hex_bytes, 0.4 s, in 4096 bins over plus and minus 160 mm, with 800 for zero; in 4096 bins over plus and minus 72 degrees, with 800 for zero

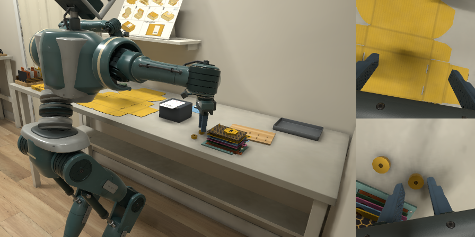R 122 418 1020, -1 100 -1, -13 0 99, 36. L -261 245 1406, 22 92 31, 81 0 -58, 110. Base. Camera 1251, 2 35 94, 100 -5 0

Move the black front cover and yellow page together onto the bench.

7C578F57E7FB7FD8D148B800800800800800800000800800800
